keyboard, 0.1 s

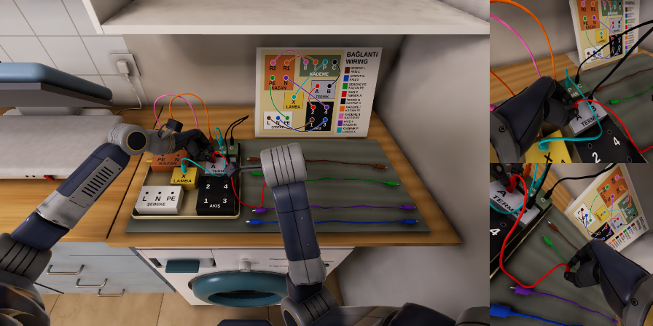R 98 481 367, 19 98 3, 7 -5 100, 0, tips 15 36 125, 17 58 127, 6 45 63, -10 42 57, -22 41 51. L -101 483 456, 60 80 -9, -17 2 -98, 0, tips 16 -37 123, 16 -57 125, 6 -45 63, -10 -43 56, -22 -42 51. Base. Head 0 48. Camera 1455, 0 75 67, 100 0 0

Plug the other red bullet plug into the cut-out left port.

R> a7 r7 s3 j4 x1
